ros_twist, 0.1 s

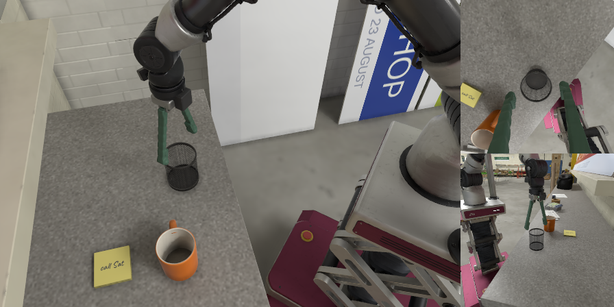R 568 201 916, 0 0 -100, 0 -100 0, 96. Camera 193 591 1516, 33 -55 -77, -86 -52 0

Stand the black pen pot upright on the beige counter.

twist: {linear: {x: 0.001, y: 0.013, z: -0.011}, angular: {x: 0.00, y: 0.00, z: 0.00}}
gripper: {position: 0.096}
